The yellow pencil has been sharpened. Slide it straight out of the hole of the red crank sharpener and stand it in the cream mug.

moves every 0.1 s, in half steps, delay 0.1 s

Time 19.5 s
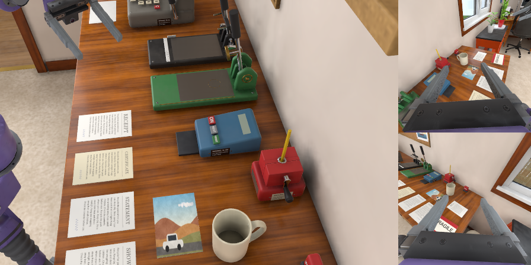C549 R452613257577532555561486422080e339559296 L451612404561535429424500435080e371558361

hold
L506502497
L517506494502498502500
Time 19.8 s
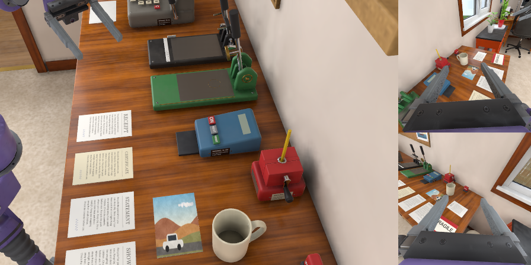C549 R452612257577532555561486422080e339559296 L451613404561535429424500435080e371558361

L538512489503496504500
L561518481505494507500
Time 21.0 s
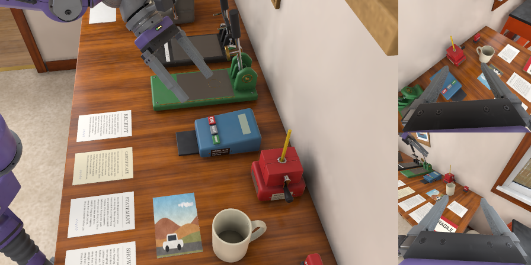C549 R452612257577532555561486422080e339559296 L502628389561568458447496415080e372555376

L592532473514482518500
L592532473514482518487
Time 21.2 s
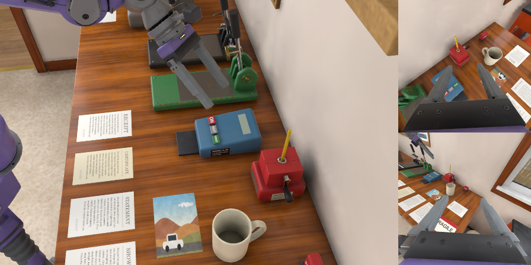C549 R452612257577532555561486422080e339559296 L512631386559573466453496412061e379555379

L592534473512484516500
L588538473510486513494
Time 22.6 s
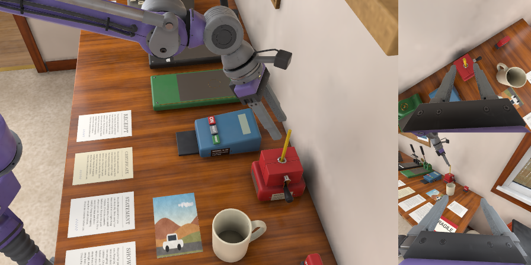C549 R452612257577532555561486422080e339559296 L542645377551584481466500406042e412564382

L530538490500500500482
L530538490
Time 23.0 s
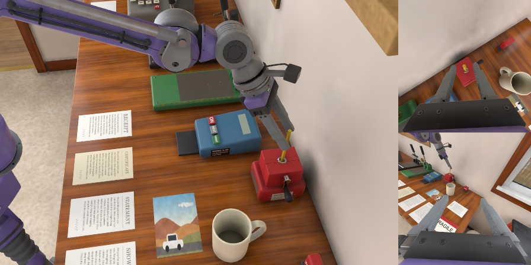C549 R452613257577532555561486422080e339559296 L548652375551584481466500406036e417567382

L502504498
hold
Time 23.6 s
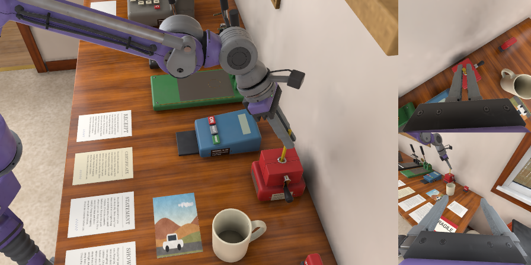C549 R452613257577532555561486422080e339559296 L549654374551584481466500406008e419568381

hold
hold
L500490500
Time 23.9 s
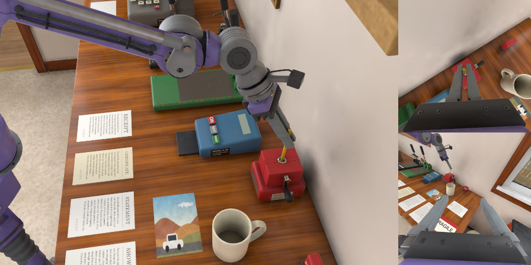C549 R452613257577532555561486422080e339559296 L549654374551584481466500406008e419568381

L500480500
L500466500
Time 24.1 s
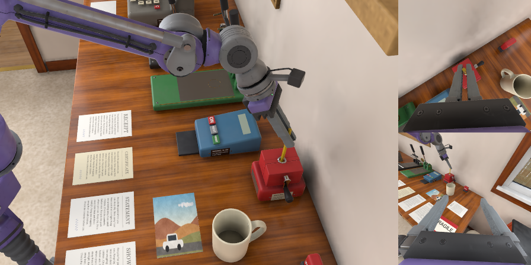C549 R452612257577532555561486422080e339559296 L549652374551584481466500406008e418568381

L500452500
L500444500
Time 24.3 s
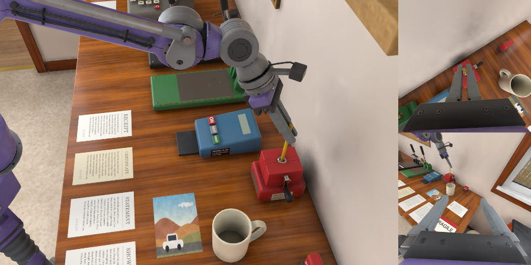C549 R452613257577532555561486422080e339559296 L549648374551584481466500406008e418567381

L498442498
L486446484500502500500
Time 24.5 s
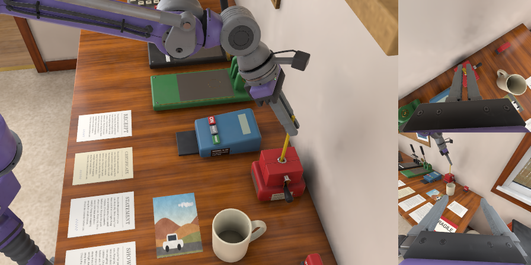C549 R452612257577532555561486422080e339559296 L549642374551584481466500406008e416566381

L470454466500506500500
L452468446498514498500
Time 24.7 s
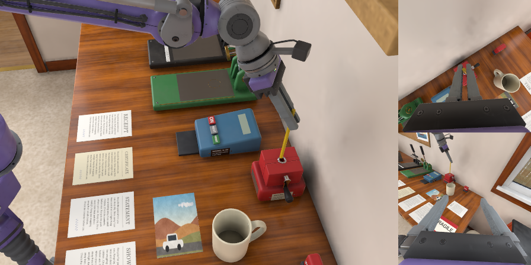C549 R452613257577532555562486422080e339559296 L546635371551584481464500407008e411564381

L436484429497522496500
L429494423497526496500
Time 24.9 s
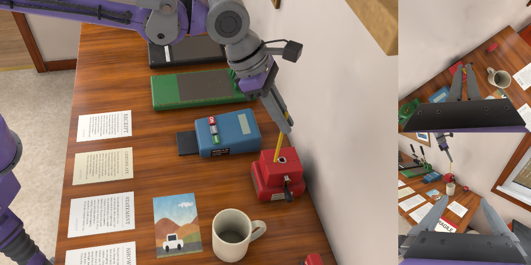C549 R452613257577532555562486422080e339559296 L541633365551583477459500409008e409562380

L429500421497528496500
L436504429498522498500
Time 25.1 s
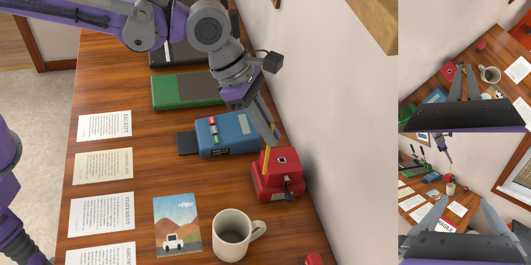C549 R452612257577532555562486422080e339559296 L533633357550582471450500413008e402560379

L447506441498514498500
L463504459498508500500
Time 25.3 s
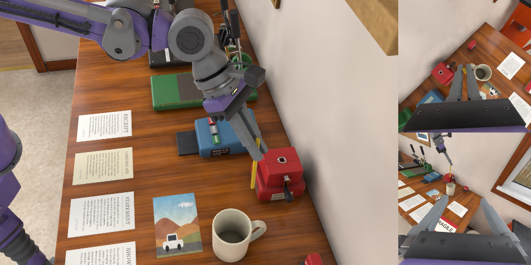C549 R452612257577532555562486422080e339559296 L525634348548581467443500418008e395557378

L477504475
L489502489500502500500
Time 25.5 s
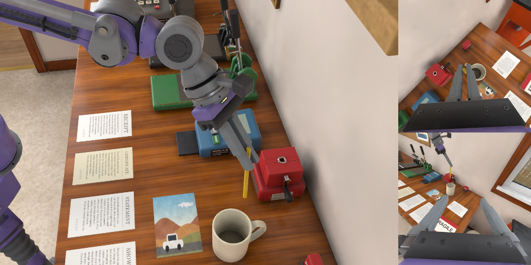C549 R452612257577532555562486422080e339559296 L522634345548581466442500419008e393557378

hold
hold
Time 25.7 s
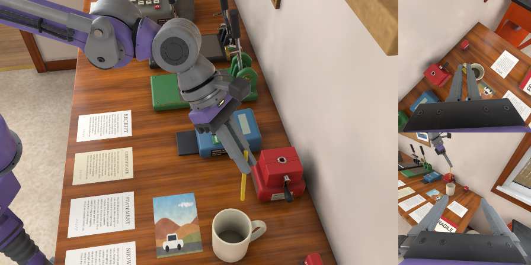C549 R452612257577532555561486422080e339559296 L522634344548581466442500419008e392557378

hold
L491504493
L482510482
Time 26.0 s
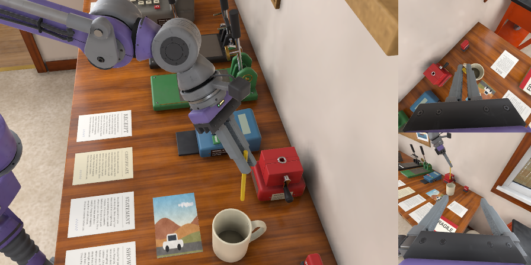C549 R452612257577532555561486422080e339559296 L522634344548581466442500419008e392557378

L469528472498500498500
L462548469495500495500
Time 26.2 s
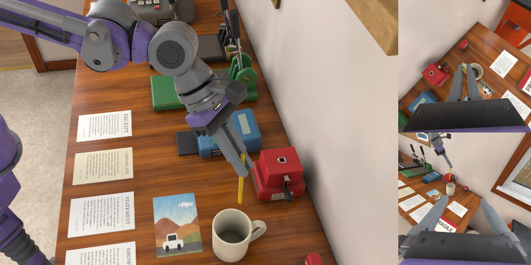C549 R452612257577532555561486422080e339559296 L520635343548581466442500419008e391557378

L465566477493500493500
L475576491493500491500
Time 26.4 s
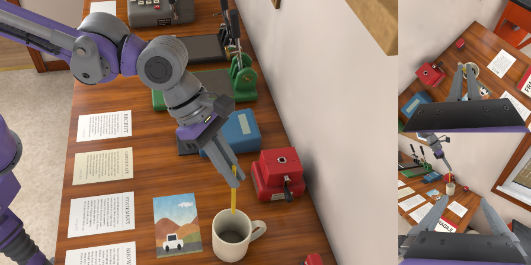C549 R452613257577532555561486422080e339559296 L515642338550579464442500419008e389556378

L484578498495500491500
L490572503497500494500
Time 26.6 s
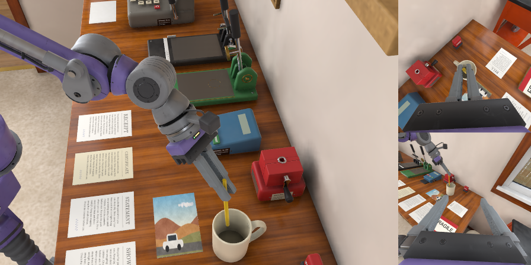C549 R452612257577532555561486422080e339559296 L513648338552576462442500419008e389556378

L492560503496500498500
L496548501498500498500
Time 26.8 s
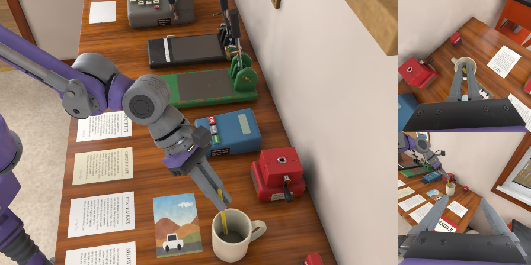C549 R452613257577532555561486422080e339559296 L511658338555574461442500419008e394558377

L498532502
L500520500
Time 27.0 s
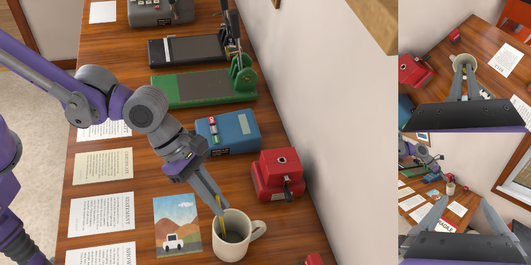C549 R452612257577532555561486422080e339559296 L511663338555573460442500419008e397558377

hold
L500502500
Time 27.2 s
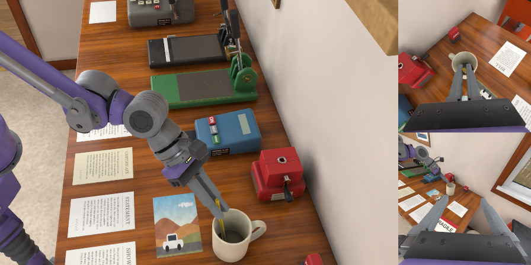C549 R452612257577532555561486422080e339559296 L511664338555573460442500419008e398559376

hold
hold
L500500500500500500520
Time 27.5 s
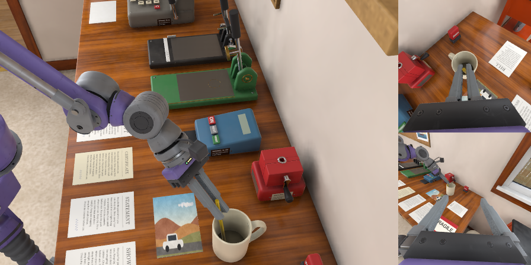C549 R452612257577532555561486422080e339559296 L511664338555573460442500419008e398559376

hold
hold
